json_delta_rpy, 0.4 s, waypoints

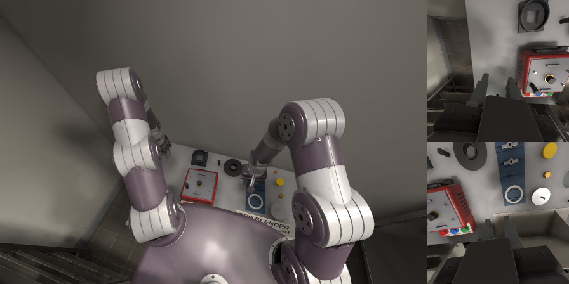R 337 -59 252, -1 1 -100, 10 -99 -1, 28. L 367 383 252, 0 0 -100, -13 -99 0, 39. Base. Camera 17 19 965, 56 16 -81, 28 -96 0

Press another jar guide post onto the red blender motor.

{"right": {"position": {"x": -1.9, "y": -0.6, "z": 0.0}, "rotation": {"roll": -0.1, "pitch": -0.1, "yaw": 0.0}}, "left": {"position": {"x": -1.9, "y": -0.6, "z": 0.0}, "rotation": {"roll": -0.4, "pitch": 0.1, "yaw": -0.3}}, "base": {"forward": 28.9, "left": -26.5, "turn_left": 0.0}}
